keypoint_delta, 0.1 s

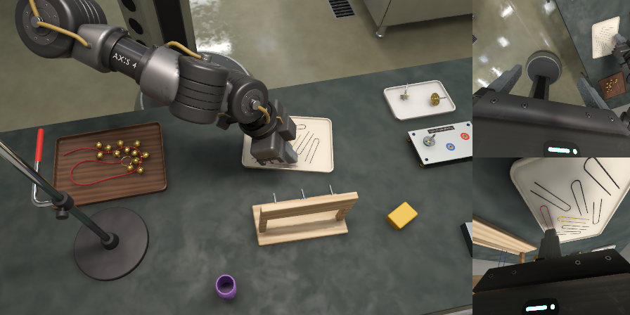R 96 637 354, 49 87 -6, 13 0 99, 0. L 180 281 700, 0 100 0, -57 0 -82, 110. Camera 669, -2 87 48, 100 2 0

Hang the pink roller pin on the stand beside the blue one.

R499509500500500496501501505 L500500500
